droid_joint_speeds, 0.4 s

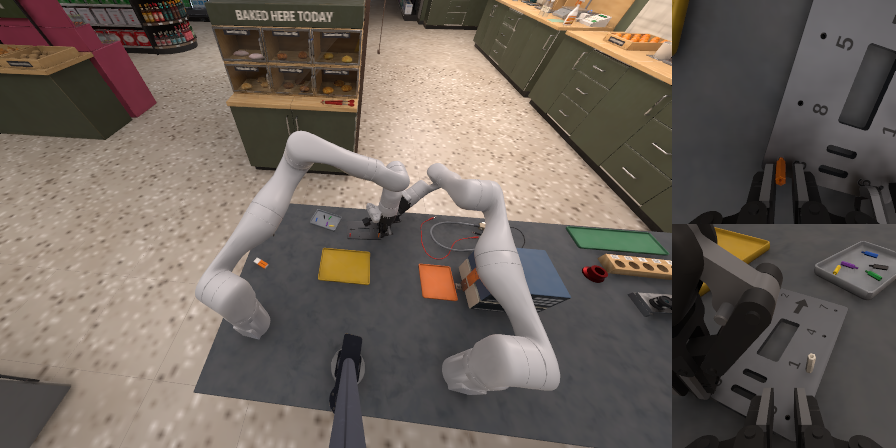R joints 7 81 -2 38 135 -95 -50, 593 -37 29, -49 67 -56, 80 60 1, 14. L joints 15 69 -58 71 -123 -70 -12, 520 -49 34, 0 0 -100, 88 48 0, 11. Camera -87 17 820, 61 14 -78, 22 -98 0

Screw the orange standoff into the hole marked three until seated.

[0.00, 0.00, 0.00, 0.00, 0.00, 0.00, 0.00, 0.84, -0.08, -0.05, -0.03, 0.22, 0.03, 0.07, -0.22, 0.87]
